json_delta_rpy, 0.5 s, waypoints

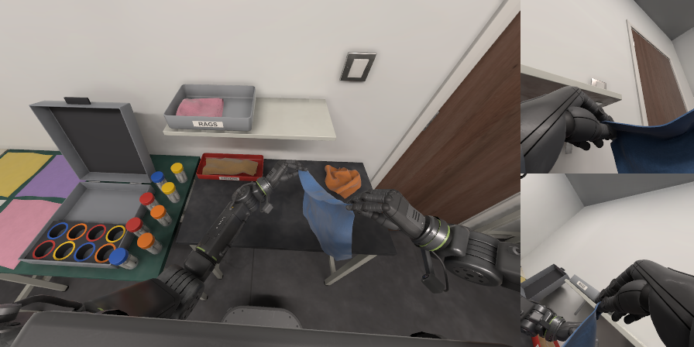R 341 -184 344, 44 72 -54, 28 46 84, 0, tips 12 39 105, 19 44 106, 4 43 108, -11 38 102, -23 40 92. L 526 -110 236, 24 -95 -21, -56 5 -83, 0, tips 11 -39 105, 17 -45 106, 3 -42 106, -10 -38 103, -23 -40 91. Base. Camera 128 2 709, 63 4 -78, 6 -100 0

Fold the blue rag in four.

{"right": {"position": {"x": -17.9, "y": -4.2, "z": -39.1}, "rotation": {"roll": -0.9, "pitch": 0.9, "yaw": 4.8}, "thumb": {"thumb_x": 1.6, "thumb_y": 11.1, "thumb_z": -3.4}, "index": {"index_x": -2.3, "index_y": -9.0, "index_z": -3.0}, "middle": {"middle_x": 0.3, "middle_y": -8.1, "middle_z": -4.2}, "little": {"little_x": 0.0, "little_y": -0.1, "little_z": 0.0}}, "left": {"position": {"x": 5.5, "y": 4.8, "z": 25.2}, "rotation": {"roll": 4.5, "pitch": -19.0, "yaw": -0.4}, "thumb": {"thumb_x": 4.0, "thumb_y": -25.3, "thumb_z": -11.7}, "index": {"index_x": -1.1, "index_y": 16.5, "index_z": -6.9}, "middle": {"middle_x": 1.2, "middle_y": 8.2, "middle_z": -4.2}, "ring": {"ring_x": 0.0, "ring_y": 0.1, "ring_z": 0.0}, "little": {"little_x": 0.0, "little_y": 0.1, "little_z": -0.1}}, "base": {"forward": -0.1, "left": 0.0, "turn_left": 0.0}}
